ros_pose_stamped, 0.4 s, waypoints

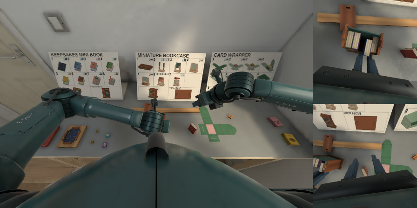R 429 -205 164, 44 13 -89, 28 -96 0, 40. L 357 -8 81, 44 -10 -89, -22 -98 0, 13. Base. Head 0 50. Camera 107 0 541, 65 0 -76, 0 -100 0
right_pose: {position: {x: 0.4293, y: -0.2051, z: 0.1645}, orientation: {x: -0.962, y: -0.135, z: -0.234, w: 0.035}}
right_gripper: {position: 0.0405}
left_pose: {position: {x: 0.3573, y: -0.0079, z: 0.0812}, orientation: {x: 0.967, y: -0.106, z: 0.231, w: 0.027}}
left_gripper: {position: 0.0133}
base: {forward: 0.0000, left: 0.0000, turn_left: 0.000}
head: {pan: 0.000, tilt: 0.868}

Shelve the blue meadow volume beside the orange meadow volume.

right_pose: {position: {x: 0.4299, y: -0.2043, z: 0.1636}, orientation: {x: -0.962, y: -0.136, z: -0.235, w: 0.036}}
left_pose: {position: {x: 0.3573, y: -0.0079, z: 0.0792}, orientation: {x: 0.967, y: -0.110, z: 0.229, w: 0.023}}
left_gripper: {position: 0.0088}
base: {forward: 0.0000, left: -0.0005, turn_left: 0.000}
